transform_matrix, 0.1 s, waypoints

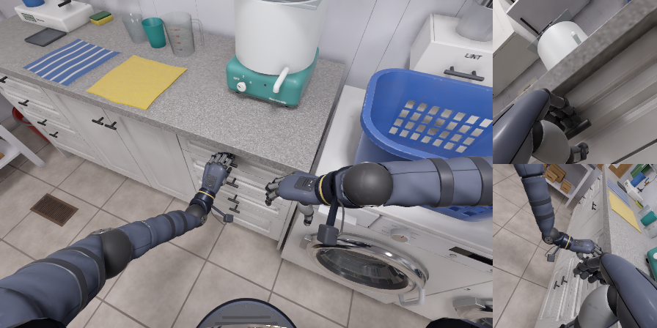R 367 -100 204, 0 0 -100, 56 83 0, 85, tips 15 -3 125, 21 96 126, 4 97 126, -13 97 122, -28 98 106. L 627 57 33, 82 -36 -44, -40 18 -90, 30, tips 15 -24 124, 21 -69 126, 4 -69 125, -13 -69 122, -27 -72 109. Base. Head 0 54. Camera 123 0 727, 59 0 -81, 0 -100 0
right matrix: -0.832 0.555 0.001 0.367 0.555 0.832 0.001 -0.100 -0.001 0.002 -1.000 0.204; gripper: 0.085; thumb: 0.015 -0.003 0.125; index: 0.021 0.096 0.126; middle: 0.004 0.097 0.126; ring: -0.013 0.097 0.122; little: -0.028 0.098 0.106
left matrix: -0.403 -0.404 0.821 0.627 -0.915 0.179 -0.361 0.057 -0.001 -0.897 -0.442 0.033; gripper: 0.030; thumb: 0.015 -0.024 0.124; index: 0.021 -0.069 0.126; middle: 0.004 -0.069 0.125; ring: -0.013 -0.069 0.122; little: -0.027 -0.072 0.109
base: 0.000 0.000 0.000
head: -0.001 0.941

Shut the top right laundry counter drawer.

right matrix: -0.827 0.561 0.004 0.367 0.561 0.827 0.000 -0.100 -0.003 0.002 -1.000 0.203; gripper: 0.084; little: -0.028 0.097 0.106
left matrix: -0.406 -0.406 0.819 0.617 -0.914 0.178 -0.365 0.062 0.002 -0.896 -0.443 0.038; middle: 0.003 -0.069 0.125; ring: -0.013 -0.070 0.121
head: -0.013 0.934
